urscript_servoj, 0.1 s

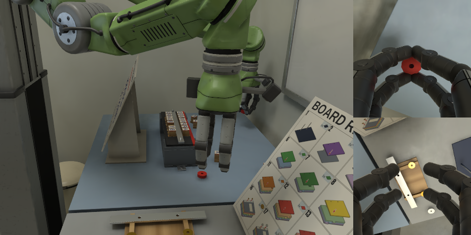R joints 40 -23 70 61 129 136 -161, 377 -442 192, 0 0 -100, -34 -94 0, 28, tips 18 -22 147, 18 21 147, -18 22 147, -18 -22 147. L joints -8 39 14 24 27 -92 66, 627 120 75, -1 1 -100, -87 -50 0, 0, tips 19 5 146, 18 -7 146, -18 -7 146, -18 5 146. Torso joints 828. Base. Camera 259 -884 434, 11 93 -36, 99 -11 2
servoj([0.6897, -0.4073, 1.2137, 1.0618, 2.2474, 2.3747, -2.8027]) # right
rq_move(199) # right
set_thumb([0.018, -0.022, 0.147]) # right
set_index([0.018, 0.021, 0.147]) # right
set_middle([-0.018, 0.022, 0.147]) # right
set_ring([-0.018, -0.022, 0.147]) # right
servoj([-0.1431, 0.6810, 0.2472, 0.4162, 0.4737, -1.6103, 1.1475]) # left
rq_move(255) # left
set_thumb([0.019, 0.005, 0.146]) # left
set_index([0.018, -0.007, 0.146]) # left
set_middle([-0.018, -0.007, 0.146]) # left
set_ring([-0.018, 0.005, 0.146]) # left
set_torso([0.828])
set_base([0.000, 0.000, 0.0000])

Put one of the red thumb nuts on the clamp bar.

servoj([0.6903, -0.4083, 1.2122, 1.0635, 2.2487, 2.3730, -2.8019]) # right
set_thumb([0.018, -0.022, 0.146]) # right
set_index([0.018, 0.022, 0.147]) # right
set_ring([-0.018, -0.022, 0.146]) # right
servoj([-0.1480, 0.5213, 0.4069, 0.5174, 0.5309, -1.7445, 1.2525]) # left
set_thumb([0.018, -0.002, 0.143]) # left
set_index([0.018, 0.001, 0.142]) # left
set_middle([-0.018, 0.003, 0.142]) # left
set_ring([-0.018, -0.003, 0.142]) # left
